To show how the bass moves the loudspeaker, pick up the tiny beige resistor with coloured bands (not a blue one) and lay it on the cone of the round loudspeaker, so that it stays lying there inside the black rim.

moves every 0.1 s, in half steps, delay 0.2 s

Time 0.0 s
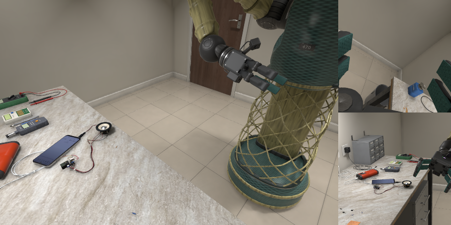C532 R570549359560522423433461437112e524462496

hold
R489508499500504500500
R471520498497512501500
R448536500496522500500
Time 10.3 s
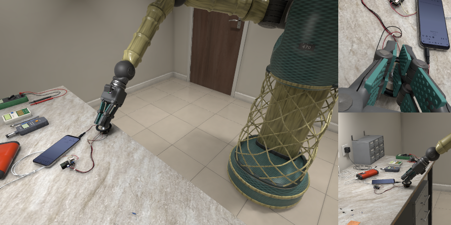C532 R432605399464568436413500549008e510496515

R503488504
R508474511500500500537
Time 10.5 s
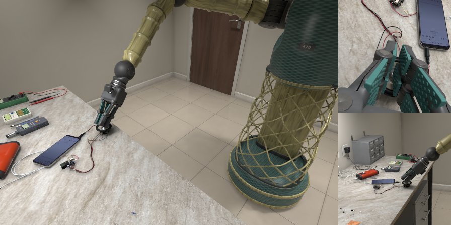C532 R432605399464568436413500549008e510496515

R516450525
R524436540500500500540
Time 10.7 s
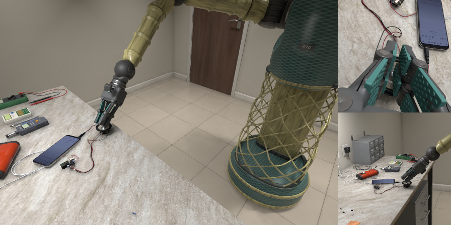C532 R432603400464568436413500549010e510493516

R529430552500500500540
R532436555500500500540
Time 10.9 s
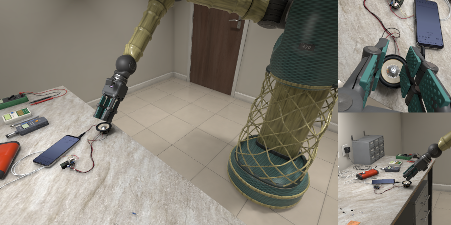C532 R435596404464568436413500549050e512486521

R529448547500500500540
R523462537503500499526
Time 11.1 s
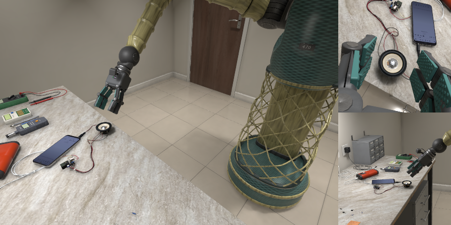C532 R438589410464568436413500549086e514478526

R514480521
hold
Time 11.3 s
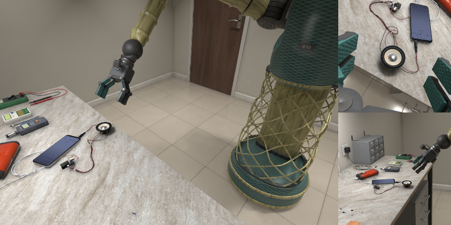C532 R441585414464568436413500549111e516473529

R500500500500500500500
hold
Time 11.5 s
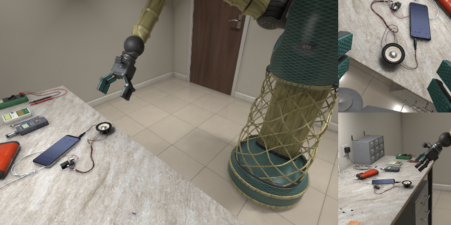C532 R441584415464568437413500549112e517472530

hold
hold
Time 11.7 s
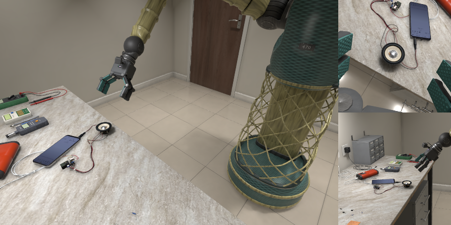C532 R441584415464568436413500549112e517472530

hold
R501500498
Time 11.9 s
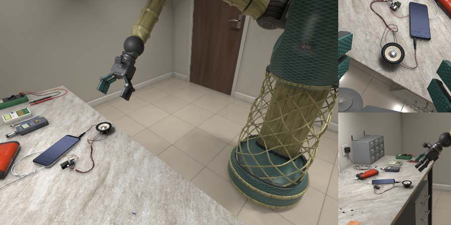C532 R441584415464568436413500549112e517472530

hold
hold
hold
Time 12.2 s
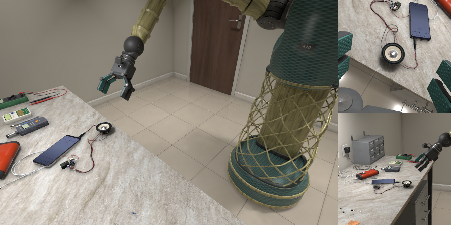C532 R441584415464568436413500549112e517472530

hold
hold
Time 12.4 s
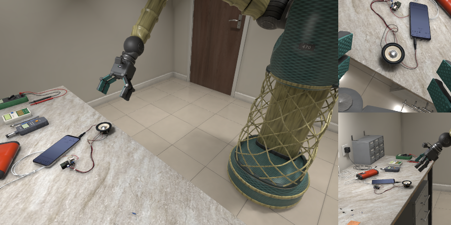C532 R441584415464568436413500549112e517472530

hold
hold
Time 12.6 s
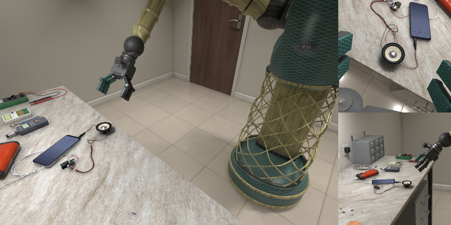C532 R441584415464568436413500549112e517472530

hold
hold
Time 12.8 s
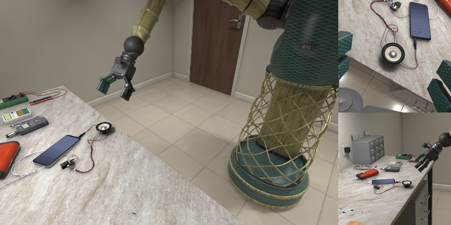C532 R441584415464568436413500549112e517472530

hold
hold
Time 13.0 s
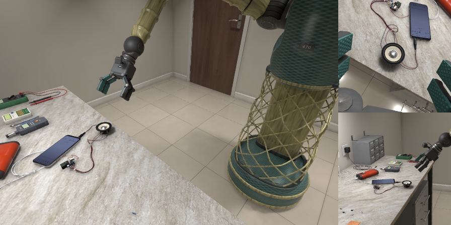C532 R441584415464568436413500549112e517472530

hold
hold
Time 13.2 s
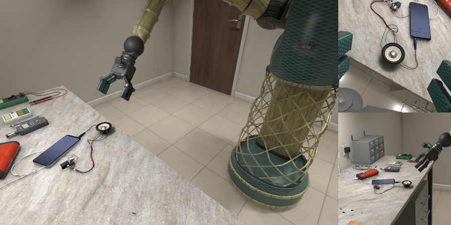C532 R441584415464568436413500549112e517472530

done
